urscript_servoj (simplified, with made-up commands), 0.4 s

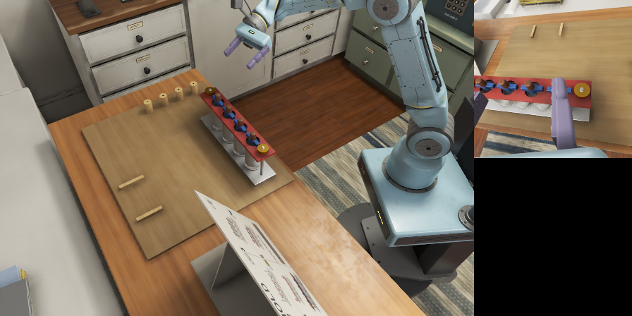R joints 26 24 -14 92 54 90 40, 604 -180 1110, 70 62 -35, 66 -75 1, 72. Torso joints 420. Camera 640 693 1703, -4 -64 -76, -100 7 -2
servoj([0.4521, 0.4250, -0.2518, 1.6134, 0.9388, 1.5686, 0.7045])
rq_move(0)
set_torso([0.420])

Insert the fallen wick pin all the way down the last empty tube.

halt
